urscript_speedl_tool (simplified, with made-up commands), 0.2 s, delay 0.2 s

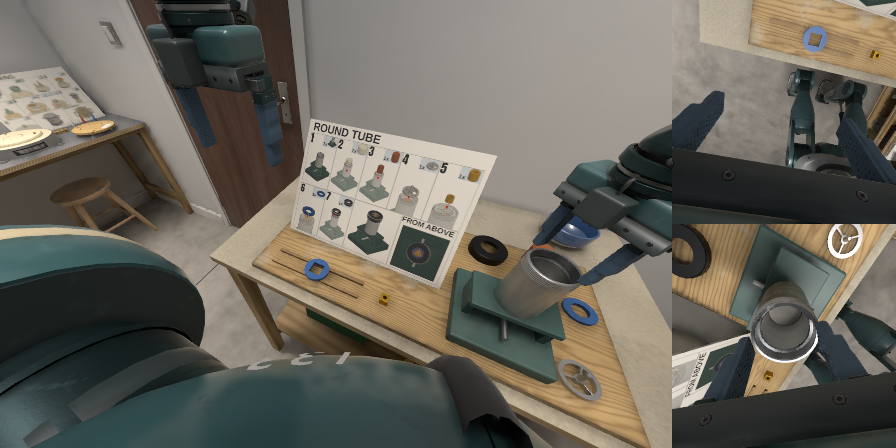R 328 254 198, 0 100 0, 23 0 -97, 61. L -132 133 291, 0 100 0, 89 0 -45, 110. Base. Camera 1283, 0 69 72, 100 0 0

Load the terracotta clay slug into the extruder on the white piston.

right: speedl(in_tool([0.216, -0.093, 0.006, 0.01, 0.00, -0.44]), a=5)
right: rq_move(96)
left: speedl(in_tool([0.000, 0.000, 0.000, 0.00, 0.00, 0.00]), a=5)
left: rq_move(0)
set_base([0.000, 0.000, 0.00])
